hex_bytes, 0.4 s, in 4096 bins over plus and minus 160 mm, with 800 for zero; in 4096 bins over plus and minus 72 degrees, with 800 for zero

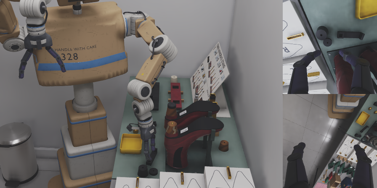R -349 596 1151, 0 100 0, 94 0 33, 126, tips 0 -74 146, 0 74 147. L 47 1004 1192, 16 99 -5, 26 1 96, 48, tips 0 33 146, 0 -32 147. Base. Camera 1106, 0 51 86, 100 -1 0

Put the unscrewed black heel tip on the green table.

8027F98008008008000008008008008008008007A87919ED8037948579D7800800800800800800800800800
